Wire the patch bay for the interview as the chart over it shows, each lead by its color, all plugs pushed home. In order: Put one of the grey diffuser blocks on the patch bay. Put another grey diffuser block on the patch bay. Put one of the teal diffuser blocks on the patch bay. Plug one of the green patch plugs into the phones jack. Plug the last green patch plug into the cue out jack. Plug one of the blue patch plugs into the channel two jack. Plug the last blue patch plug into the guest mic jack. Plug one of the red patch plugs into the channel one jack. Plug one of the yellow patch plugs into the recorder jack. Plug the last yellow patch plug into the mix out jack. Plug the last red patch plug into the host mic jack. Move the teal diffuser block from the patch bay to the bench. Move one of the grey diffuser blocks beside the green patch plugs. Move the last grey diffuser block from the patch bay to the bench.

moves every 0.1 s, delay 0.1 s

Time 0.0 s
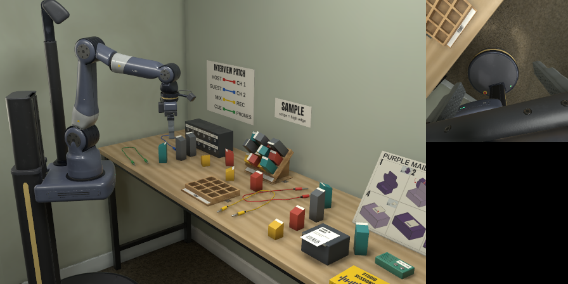C518 R458635690499600500511500401110e381558717

hold
B501501504
B505503514
B509506528
R501500501 B513510541
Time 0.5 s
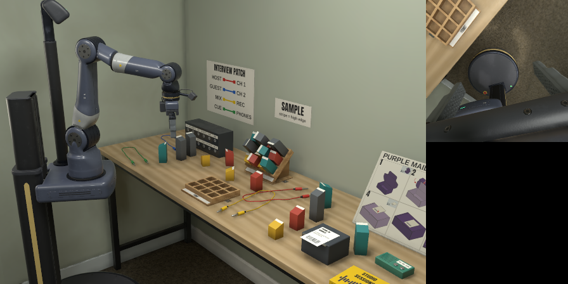C518 R459635693499600500513500401110e382558719

B517513553
B520514561
B522516568
B522517572
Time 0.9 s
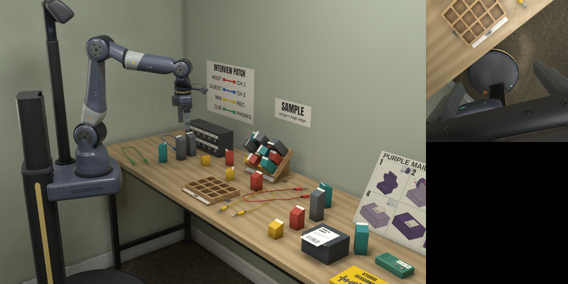C518 R470635721499600500530500405110e388558730

B522518573
B522517570
B520515562
B518513557
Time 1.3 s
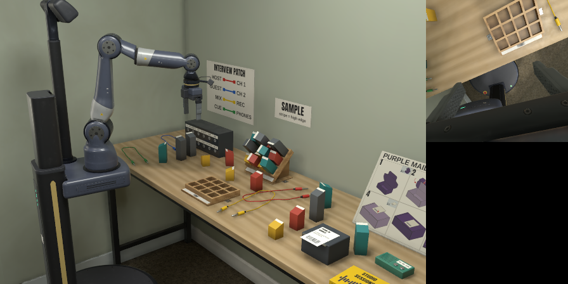C518 R476635756499600499550500413110e394558748

B515510546
B510507533
B506505520
hold
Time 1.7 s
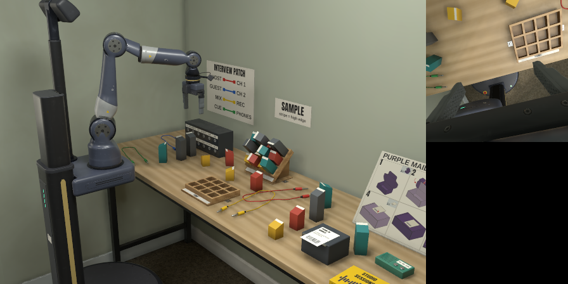C518 R476635777499600499560500420110e396558760

hold
hold
hold
hold
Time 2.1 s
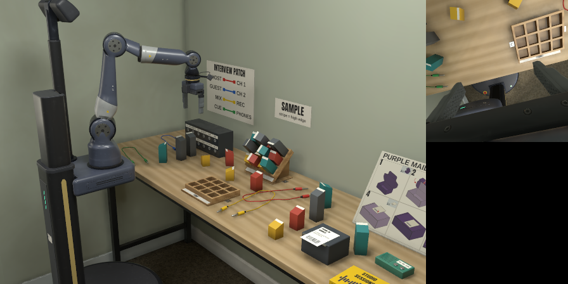C518 R476635778500600499561500421110e396558761

R496507511501499499460
R493516523501498498460
R490522533502497498460
R488526539503497497500
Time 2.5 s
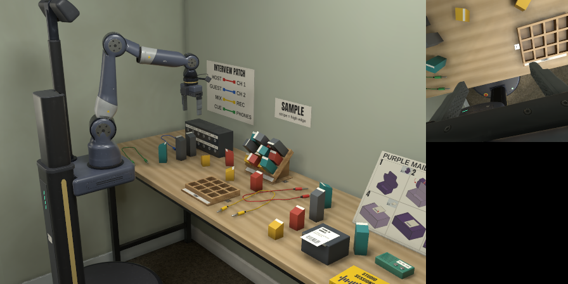C518 R474640785501600500562499422095e395558762

R487528543503497497500
R486529543503496497500
R486529544503496497500
R487528543503496497500
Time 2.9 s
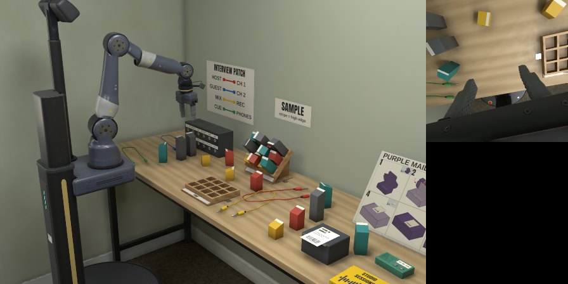C518 R469651801505600504566500425069e396558766

R487529543503496497500
R487528542504497497500
R487528542504497497500
R487529543504496497500
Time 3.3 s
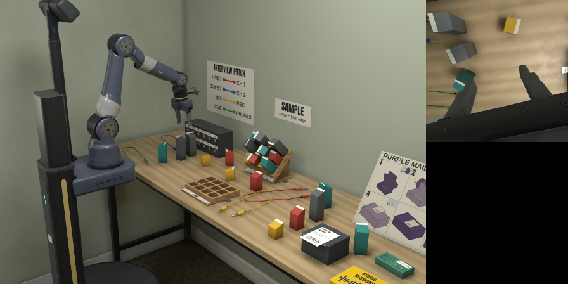C518 R462665823510599509571499429069e400560773

R488527542503496498500
R488526540503496498500
R490521533503497498500
R493515523503498498500
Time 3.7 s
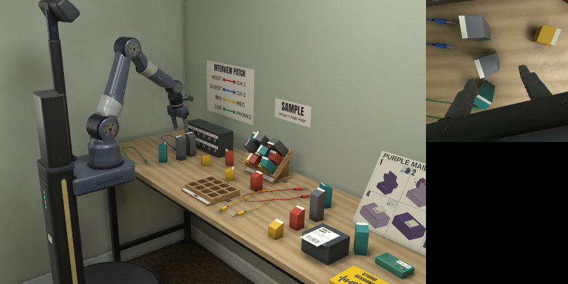C518 R457678841513598513575499434069e405565785

R496508512
hold
hold
hold
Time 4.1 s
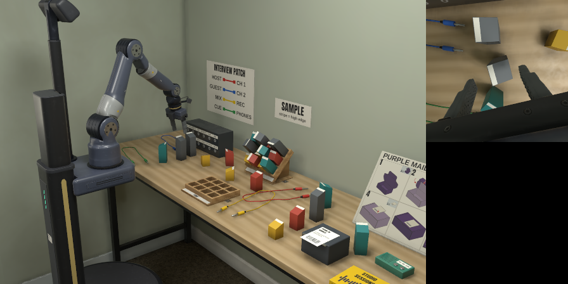C518 R456681846514598515576500435069e406567790

hold
hold
R500499498
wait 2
R500499499
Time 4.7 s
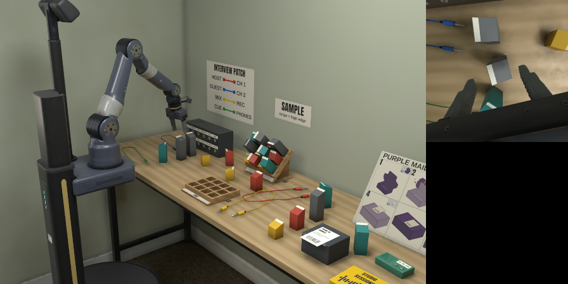C518 R456681846514598516576500434069e406567789

hold
R500501499
R502511500500501500500
R504522500500502500500
R504528501
R502529500500501500500
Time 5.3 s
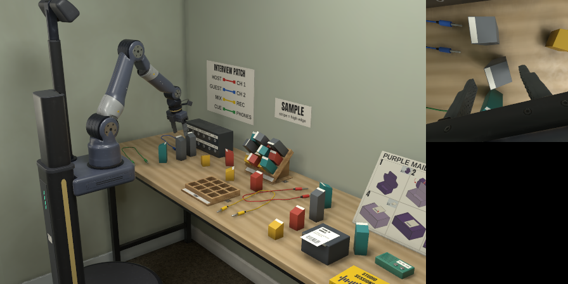C518 R457686846514598515575500433069e408569792

R500526499
R500522499
R500512499
hold
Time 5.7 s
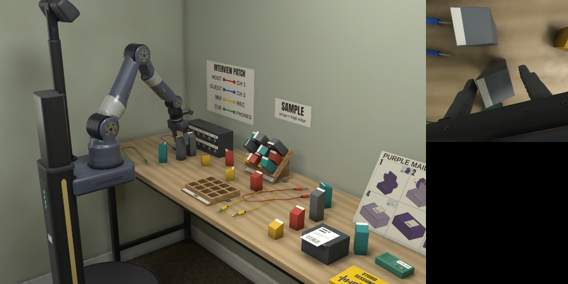C518 R457697846514598515574500433069e414574798

hold
hold
R499500499500500500460
R499500499500500500460
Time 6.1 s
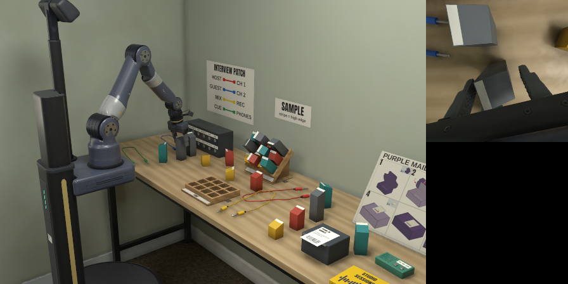C518 R457698846514598515574500433069e414575798

R500499499500500500460
R500499499500500500460
R500499499500500500460
R500500499500500500490
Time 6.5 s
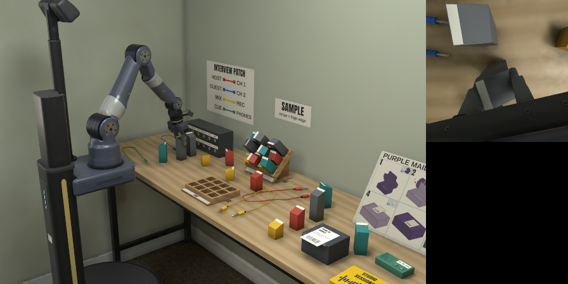C518 R457698846514598515574500433040e414575798

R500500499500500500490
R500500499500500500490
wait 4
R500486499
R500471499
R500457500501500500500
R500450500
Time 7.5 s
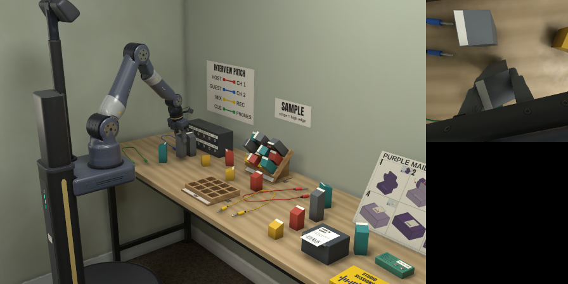C518 R457692846514598515574500433040e411572795

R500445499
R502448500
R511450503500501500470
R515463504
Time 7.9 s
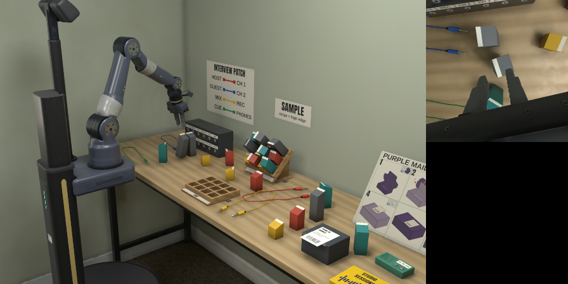C518 R458669846514598516574500433030e403564785

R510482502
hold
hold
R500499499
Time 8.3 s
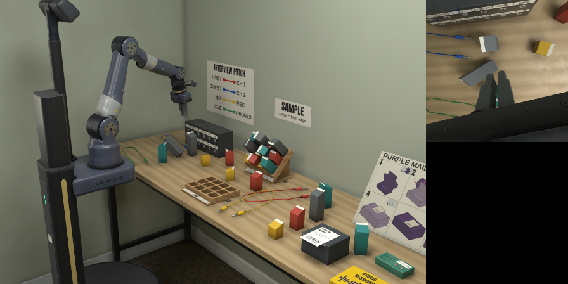C518 R462660848514598515573500432002e402564784

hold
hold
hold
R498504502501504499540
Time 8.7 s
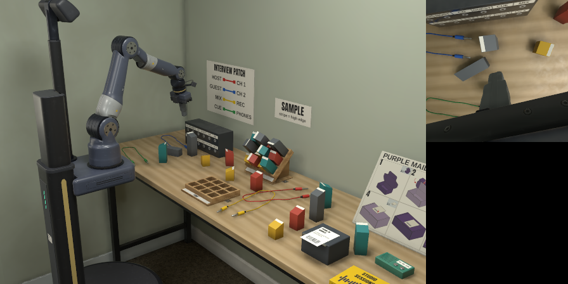C518 R462660848514598515573500432000e402564784

R496509504503509498540
R494513506504513496540
R493515508504516495540
R492516509504517495537
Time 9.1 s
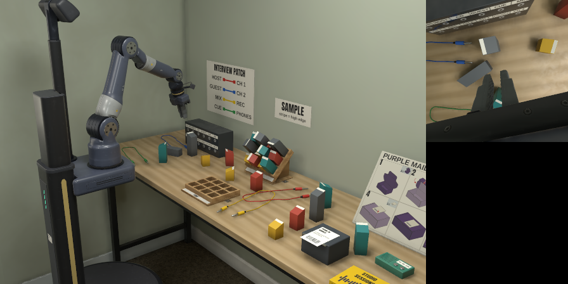C518 R460663849519597517565500424018e401564785

R493516508504517494500
R493516507503517494500
R493516507503517494500
R493516507503517494500
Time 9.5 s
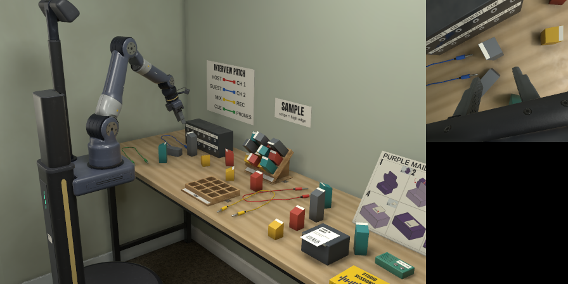C518 R458670853530594515545500411050e400565789

R493516506502517494500
R493516506502517494500
R493516506502517493500
R492517506501517493500
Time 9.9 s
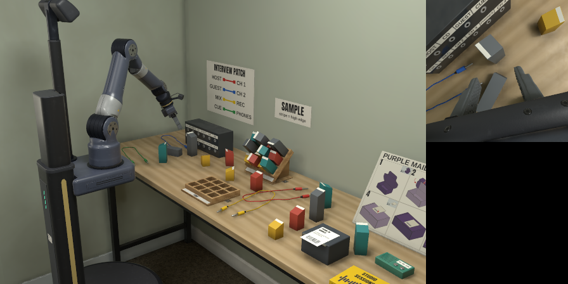C518 R454678857544589508518500402055e399568797

R492517506500517494500
R493515506500517494500
R492515505500517493500
R492516505499517493500
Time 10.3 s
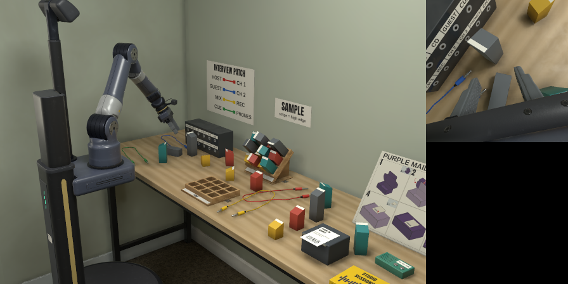C518 R451686860554584495492500400055e398575809

R492516505499517494500
R492516505498516494500
R492516504497517494500
R492515504497517494500
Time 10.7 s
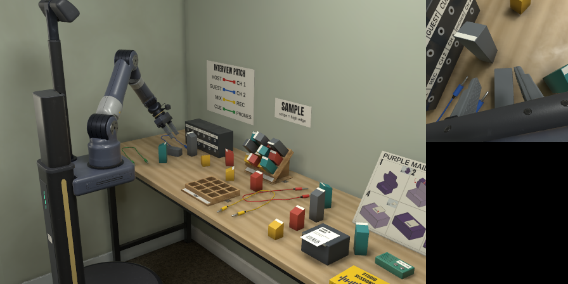C518 R447693863559578479467500406055e396585820

R492514504498515494500
R493512503498512495500
R494509502498509497500
R497504500499505499500
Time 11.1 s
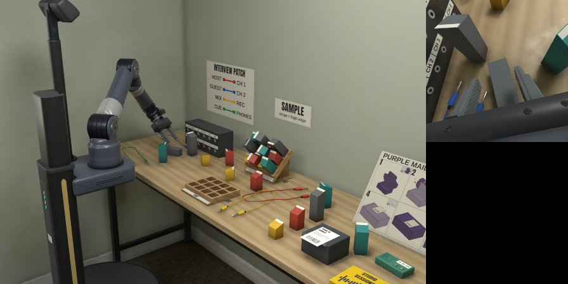C518 R444699865559572462446500416055e395596830

hold
hold
R503504496500495500500
R505510494500492500500
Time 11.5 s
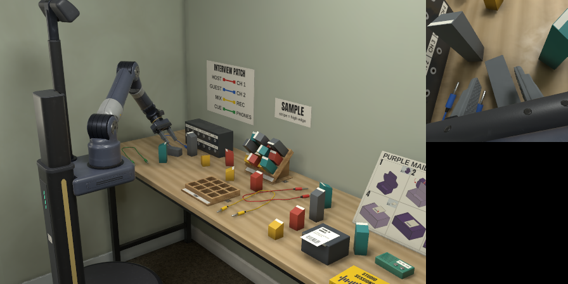C518 R443700865557571459442500419055e395599832

R503519494500494500500
R501527497
R500528499
R500524499
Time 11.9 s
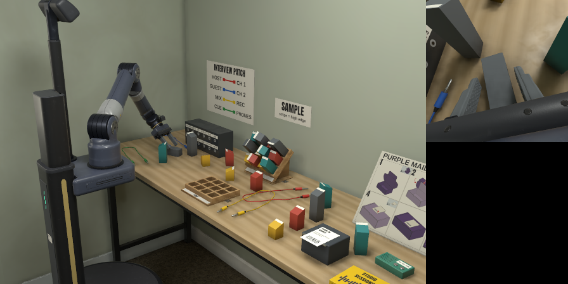C518 R445709864561571464449500414055e396602833

R500514498
hold
R500499499
hold
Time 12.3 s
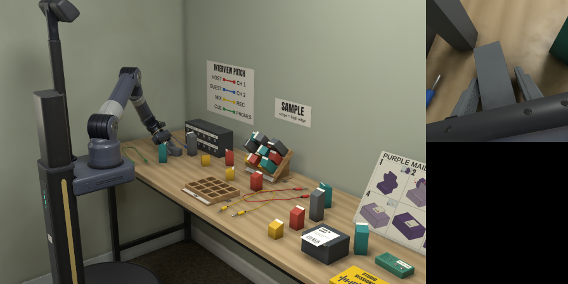C518 R445716864561571464449500414055e397606836

R500499499500500500460
R500499499500500500460
R500499499501500500460
R500499499501500500460
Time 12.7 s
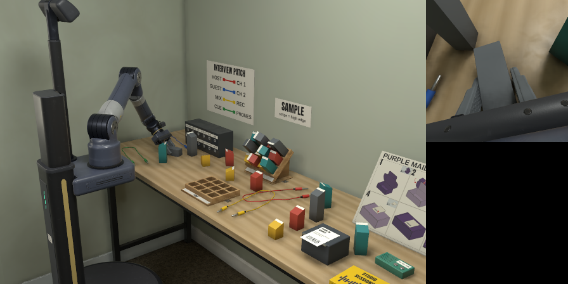C518 R445716864561571464449500414040e397606836

R500499499500500500490
R500499499500500500490
R499499499500500500490
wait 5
R500485499
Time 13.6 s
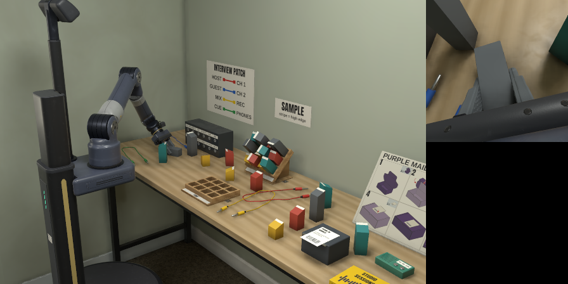C518 R445716864561571464449500414040e396606836

R500470499
R500458498
R500449499
R500447499
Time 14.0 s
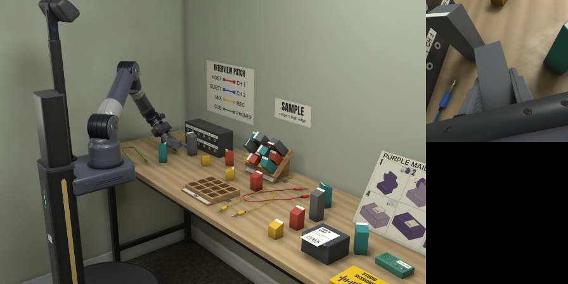C518 R445701864561571464449500414040e395598831

R501447498
R506447498502502503500
R512452498504505507500
R517464498507508510500
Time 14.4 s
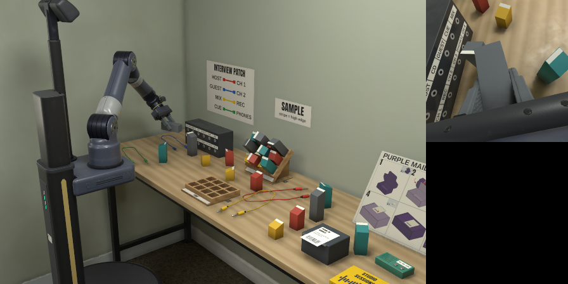C518 R446679864557574465447500415040e394585821

R520477498509509512500
R522486497509509512500
R523491498510509512500
R522495498511509512500
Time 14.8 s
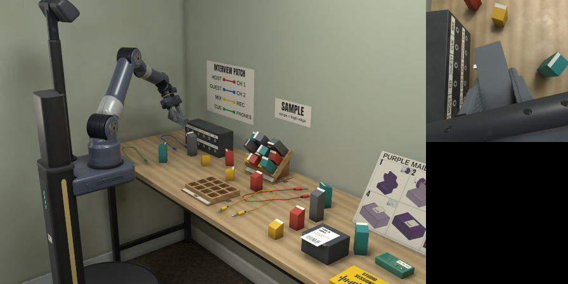C518 R455670863538587468436500423040e401580813

R522496498511509512500
R522497498511509511500
R522498499512509510500
R522498499513509510500
